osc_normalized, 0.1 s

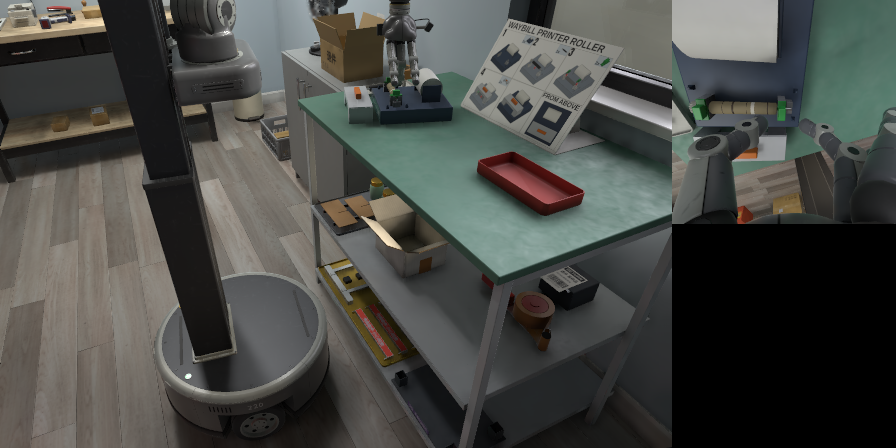R 604 134 1025, -2 -8 -100, -21 -97 8, 42, tips 0 -34 176, 30 124 157, 0 31 178, -30 125 157. Base. Camera 33 -1204 1478, 21 79 -57, 96 -28 -3

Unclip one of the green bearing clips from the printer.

[0.002, 0.000, 0.000, -0.002, -0.011, -0.005, 0.45, 0.000, 0.000, 0.000, 0.000, 0.000, 0.000, 0.000, 0.000, 0.000, 0.000, 0.000, 0.000, 0.000, 0.000, 0.000]
